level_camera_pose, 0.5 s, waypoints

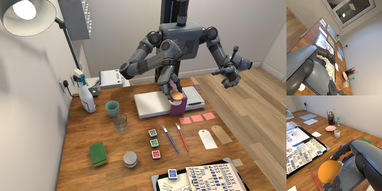R 144 475 533, 47 78 -41, -73 8 -68, 36, tips 17 11 123, 27 80 125, 6 45 63, -14 43 56. L 368 434 593, -89 -1 -45, -44 -18 88, 52, tips 17 0 124, 28 -93 125, 6 -44 75, -13 -40 67. Camera 1446, 0 67 74, 100 0 0
R536619383547578459427508432036t500500500i500500500m500500500r500500500 L592609398411499455456482588052t500500500i500500500m500500500r500500500

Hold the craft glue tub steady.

R560614389538579452416508447020t503515498i499485498 L578625394408480467470485594052m500500499
